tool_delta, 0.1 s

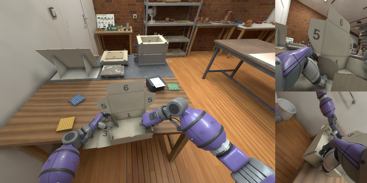R 61 527 309, 1 96 29, -99 5 -14, 15, tips 16 32 124, 24 62 125, 6 62 123, -10 42 59. L -142 547 359, 81 51 28, 1 47 -88, 26, tips 16 -19 120, 15 -77 125, 6 -44 74, -10 -41 66. Base. Head -4 42. Camera 1312, 0 67 75, 100 0 0

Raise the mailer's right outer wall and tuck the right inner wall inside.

R500500502498500501485t505537481i496480492m499487494r500500498 L494504501499499501511t483511499i500500500m500500500r500500500 B500500500
